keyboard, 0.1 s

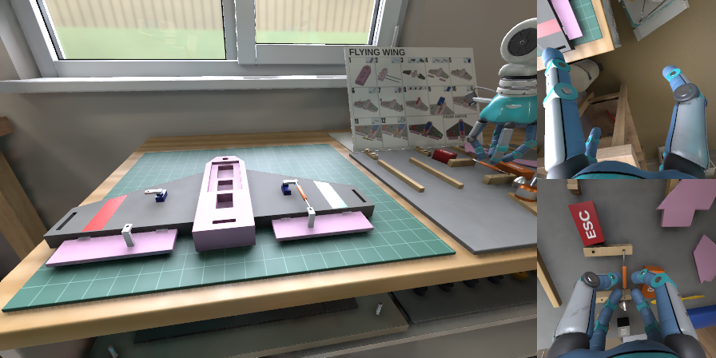R 485 181 454, 13 99 1, 79 -10 -60, 23, tips 0 -18 123, 18 0 123, 0 18 123, -18 0 123. L -373 35 85, -1 100 0, 64 1 -77, 122, tips 0 68 123, 93 0 111, 0 -68 123, -96 0 109. Base. Head -26 28. Camera 231, 0 46 89, 100 0 0

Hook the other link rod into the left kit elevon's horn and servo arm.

R> f3 x1 L> x1
